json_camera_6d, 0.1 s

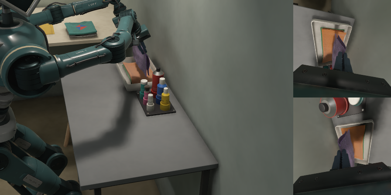R -14 -217 1878, 31 59 74, -89 46 0, 3. L -71 -310 2053, 42 85 32, 90 -45 0, 3. Base. Camera 947, 2 -86 -50
{"right": {"position": [-0.014, -0.217, 1.878], "rotation": [0.340, 0.660, -0.670, -0.887, 0.462, 0.005], "gripper": 0.003}, "left": {"position": [-0.071, -0.310, 2.053], "rotation": [-0.142, -0.286, 0.948, 0.895, -0.446, 0.000], "gripper": 0.003}, "base": [0.000, 0.000, 0.000]}

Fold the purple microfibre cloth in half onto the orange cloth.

{"right": {"position": [0.016, -0.223, 1.890], "rotation": [0.353, 0.652, -0.670, -0.862, 0.506, 0.038], "gripper": 0.004}, "left": {"position": [-0.043, -0.318, 2.066], "rotation": [-0.134, -0.299, 0.945, 0.872, -0.489, -0.031], "gripper": 0.004}, "base": [0.000, 0.000, 0.000]}
